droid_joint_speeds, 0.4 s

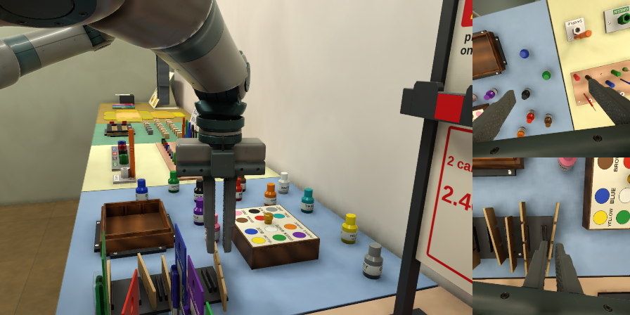R joints 112 36 -116 107 -77 72 -19, 583 -183 75, 0 0 -100, 100 -8 0, 14. L joints 116 53 -91 110 -68 103 -121, 523 296 259, 0 0 -100, 0 100 0, 128. Torso joints 614. Base. Camera 476 -702 353, 24 94 -25, 97 -24 3

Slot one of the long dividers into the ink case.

[-0.15, -0.03, -0.05, -0.02, -0.15, -0.11, 0.05, 0.89, 0.00, 0.00, 0.00, 0.00, 0.00, 0.00, 0.00, 0.00, 0.000, 0.000, 0.000, 0.000]
